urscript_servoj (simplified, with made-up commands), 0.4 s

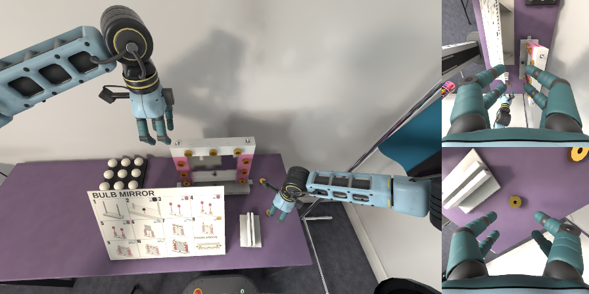R joints 56 51 -102 98 -120 57 -85, 378 -236 830, -1 0 -100, 80 -60 -1, 57, tips 18 -37 131, 19 37 131, -19 37 131, -19 -37 131. L joints 93 39 -80 105 -84 102 66, 448 129 1201, 0 1 -100, 100 -1 0, 30, tips 18 23 131, 19 -23 131, -19 -23 130, -19 23 131. Torso joints 853. Base. Head -2 52. Camera 130 -4 1546, 61 -3 -79, -4 -100 0
right: servoj([0.9767, 0.8964, -1.7781, 1.7111, -2.1025, 1.0006, -1.4778])
right: rq_move(125)
right: set_thumb([0.018, -0.037, 0.131])
right: set_index([0.019, 0.037, 0.131])
right: set_middle([-0.019, 0.037, 0.131])
right: set_ring([-0.019, -0.037, 0.131])
left: servoj([1.6278, 0.6889, -1.3883, 1.8288, -1.4732, 1.7777, 1.1456])
left: rq_move(187)
left: set_thumb([0.018, 0.023, 0.131])
left: set_index([0.019, -0.023, 0.131])
left: set_middle([-0.019, -0.023, 0.130])
left: set_ring([-0.019, 0.023, 0.131])
set_torso([0.853])
set_base([0.000, 0.000, 0.0000])
set_head([-0.0412, 0.9059])

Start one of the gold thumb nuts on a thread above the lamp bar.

right: servoj([0.9575, 0.8622, -1.8017, 1.6357, -2.1060, 0.9386, -1.6274])
right: rq_move(123)
right: set_index([0.019, 0.038, 0.131])
right: set_ring([-0.019, -0.037, 0.132])
left: set_index([0.019, -0.024, 0.131])
set_base([0.000, 0.000, 0.0001])
